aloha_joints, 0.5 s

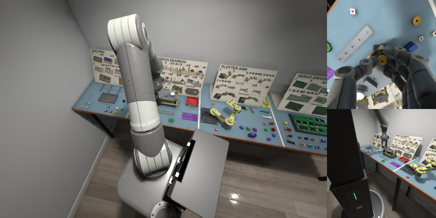R joints 48 37 -18 109 10 41 -60, 306 -464 117, 3 -2 -100, 87 -49 4, 19, tips 0 -20 175, 30 13 176, 0 23 179, -30 16 176. Torso joints 866. Base. Head -64 56. Camera -29 93 873, 25 -50 -83, -90 -44 0
[0.837, 0.649, -0.314, 1.905, 0.182, 0.709, -1.053, 0.13, 0.000, -0.020, 0.175, 0.030, 0.013, 0.176, 0.000, 0.023, 0.179, -0.030, 0.016, 0.176, 0.866, 0.000, 0.000, 0.000, -1.117, 0.976]

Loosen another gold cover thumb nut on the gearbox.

[0.875, 0.647, -0.271, 1.896, 0.141, 0.715, -1.181, 0.18, 0.000, -0.025, 0.175, 0.030, 0.018, 0.176, 0.000, 0.027, 0.179, -0.030, 0.021, 0.176, 0.866, 0.000, 0.000, 0.000, -1.117, 0.976]
